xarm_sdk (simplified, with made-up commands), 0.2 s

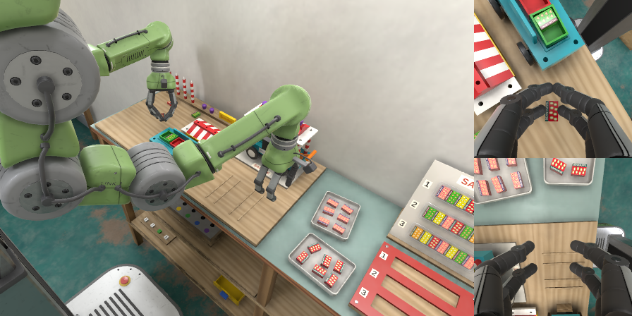R 462 -322 124, 0 0 -100, -100 -1 0, 50, tips 19 -33 147, 18 33 147, -18 33 147, -18 -33 147. L 480 166 89, -28 -23 -93, -84 54 12, 0, tips 18 6 147, 18 -7 147, -18 -18 146, -18 15 146. Base. Camera -24 -585 732, 56 46 -69, 66 -75 4
right.set_servo_cartesian([462.0, -321.6, 124.0, -179.8, 0.2, -89.7])
right.set_gripper_position(337)
right.move_thumb(18.8, -33.3, 147.0)
right.move_index(18.4, 32.6, 146.6)
right.move_middle(-18.4, 32.9, 147.0)
right.move_ring(-18.4, -32.5, 146.8)
left.set_servo_cartesian([480.3, 166.4, 89.4, 172.7, -20.2, -120.1])
left.set_gripper_position(0)
left.move_thumb(18.3, 5.6, 146.7)
left.move_index(18.4, -7.1, 146.6)
left.move_middle(-18.4, -17.6, 146.0)
left.move_ring(-18.4, 14.9, 146.4)
base.move(0.0, 0.0, 0.0)

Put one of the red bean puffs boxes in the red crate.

right.set_servo_cartesian([462.6, -321.5, 123.8, -179.8, 0.2, -89.7])
right.set_gripper_position(338)
right.move_index(18.4, 32.7, 146.5)
right.move_middle(-18.4, 33.0, 146.9)
right.move_ring(-18.4, -32.6, 146.8)
left.set_servo_cartesian([476.9, 151.1, 105.4, 173.0, -14.6, -104.4])
left.move_thumb(18.3, 2.3, 145.2)
left.move_index(18.4, -3.1, 144.6)
left.move_middle(-18.4, -14.0, 144.9)
left.move_ring(-18.4, 10.4, 144.8)
